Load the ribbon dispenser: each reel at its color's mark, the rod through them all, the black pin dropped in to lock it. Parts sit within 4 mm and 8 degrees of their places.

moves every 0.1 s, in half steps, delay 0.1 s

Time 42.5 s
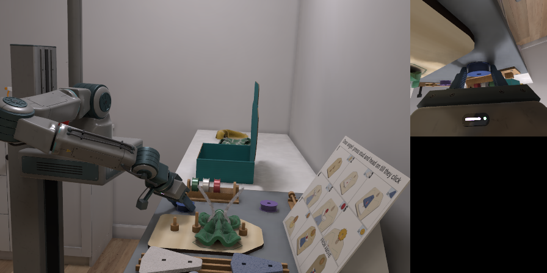C510 R492612549544571555422499563055e383543504

R500464500494508515500
R501454498490510522500
R501448498491512526500
R502446501489514530500
R503448503486516531500e554390517
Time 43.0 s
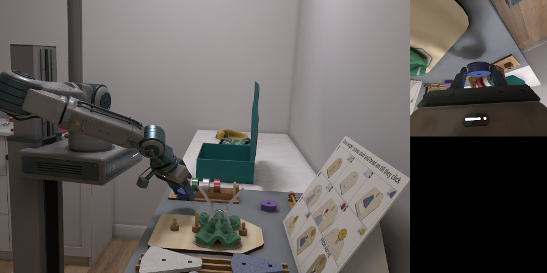C510 R492601548537581547428492569055e390524503

R507448505486516531500
R508448506488516532500
R512450507488514532500
R517452512486514531500
R521456516486516531500
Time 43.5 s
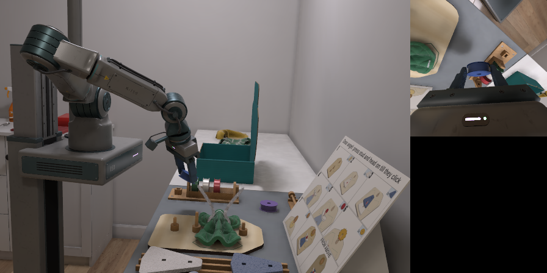C510 R493587550517593532443483581055e406497510

R524460519486516531500
R529466524488514532500e585464535
R533472525488514532500e589476535
R536480527486516531500e595484538
R537488530485516533500
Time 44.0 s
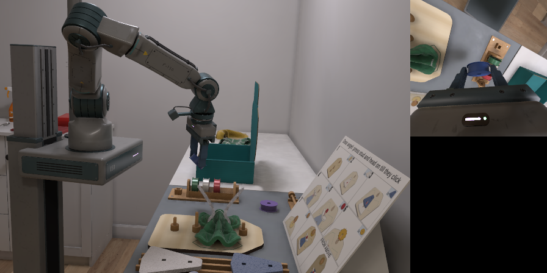C510 R500577555492598519461480590055e428484521

R537496530485516533500
R539502530486514531500
R536508531486514531500
R536514531486516531500
R536520531486516531500
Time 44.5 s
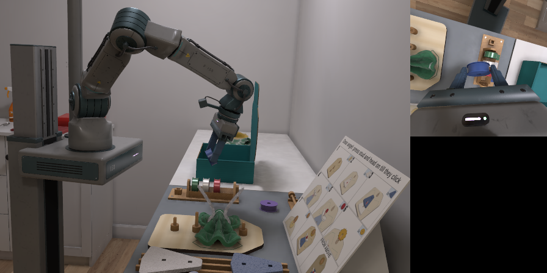C510 R510576563465593509481484597055e455486532

R535522529486516531500
R532528527486514531500e582564538
R530534526487514529500
R528542526488514527500
R527546523489512526500
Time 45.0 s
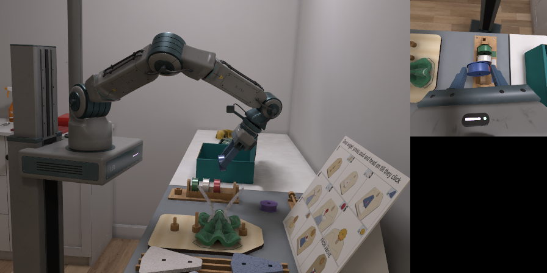C510 R520583571441580504499493600055e478501544

R522550519492508518500
R516548514495506511500
R508534508
R505520504
R502510501
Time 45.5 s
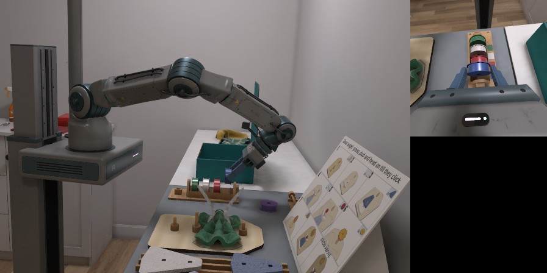C510 R525594576430571504507500600055e490516552

hold
hold
hold
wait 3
R500504500
R500510500500502500500
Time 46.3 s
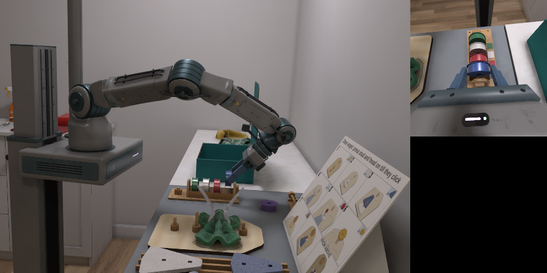C510 R525596576430571505507500600055e490517553

R500518500
R500524500
R500526500
R500524500
R498518499e502518495
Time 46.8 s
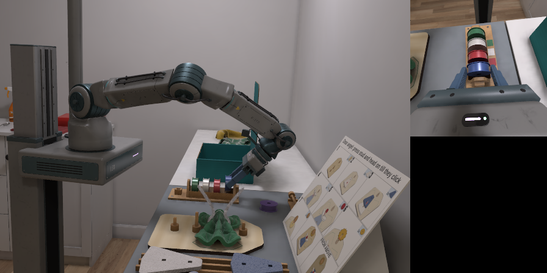C510 R525601576430571505507500600055e491520553

R498510499e499512493
R500504500e501506498
R500500500500500500515e501498503
R500500500e501498503
hold
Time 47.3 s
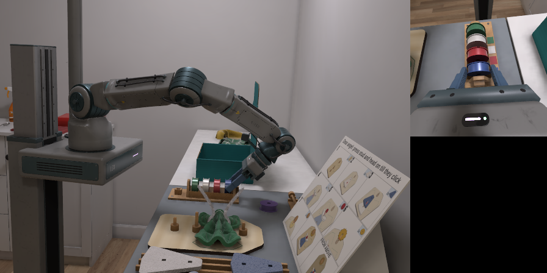C510 R525603576430571505508500600063e491522552

hold
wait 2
R500492500
R500482500498502499500
R504470500496506498500
R511466500495510496500
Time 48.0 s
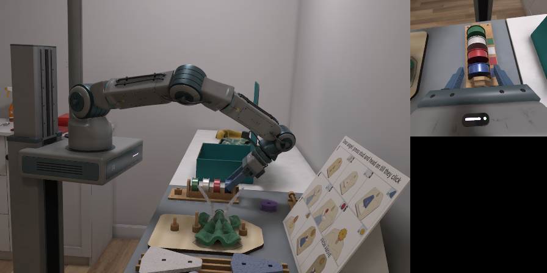C510 R525601576430572505509501600070e491520552

R519468502491518491500
R528474501486524487500
R534482502484528486500
R539490502484530486490
R542496499482532486500e498492504
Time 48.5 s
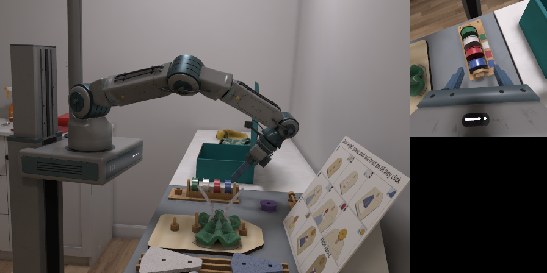C510 R532594576439579510529510595070e489514553

R542496499482532486482e500494504
R542498499482530486500e501494507
R544500500483530484500
R544500500483530484500
R542500499482530486500
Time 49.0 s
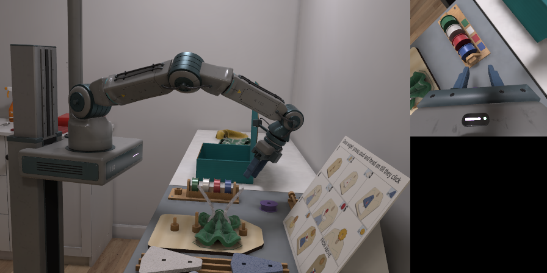C510 R544593576454588512557518580044e490512555

R542500499482530486500
R543502497483530484500
R543502497483530484500
R543502497482530486500
R545502498482530486500
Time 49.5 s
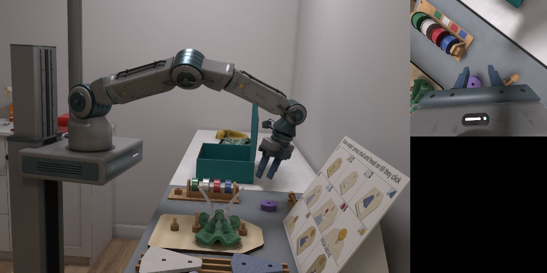C510 R555594576470595508579520557044e491509560

R543504497483530484500
R541506496483532484500
R543504497483532484500
R544506495482530486500
R541508496482530486500
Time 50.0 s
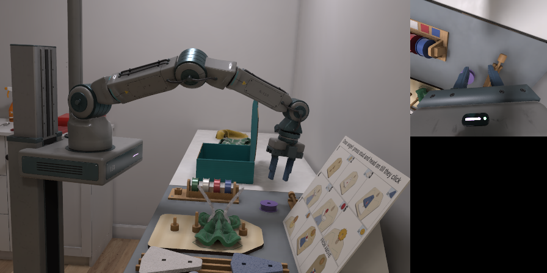C510 R567595575485599500595514529044e493509566

R539510495482530486500e512512523
R539512495483530484500
R535514496484528486500
R528516497486524487500
R518512499489518491500
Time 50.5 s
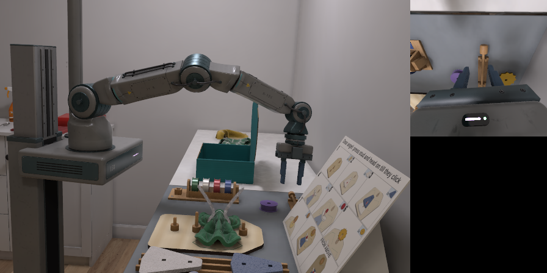C510 R577598574496599487600504500044e497512573

R510508498494512493500
R505504498497504497500
hold
R500500500
R500500500500500500500
hold
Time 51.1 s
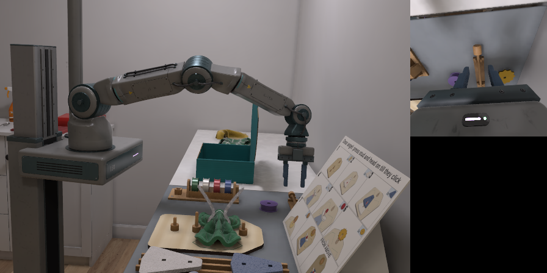C510 R579600574499598483600500493044e498513576

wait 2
R499506508
R501516518
R502528529
R503538538
R501538531
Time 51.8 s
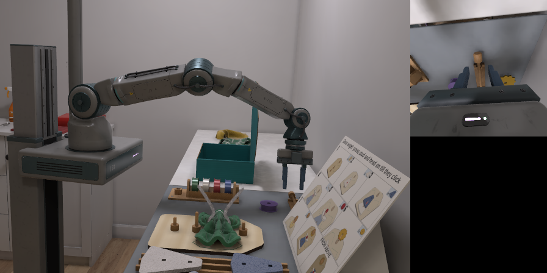C510 R580604578499599483600500493044e499515578

R502534521
R500524509
R500516504
hold
R500502500
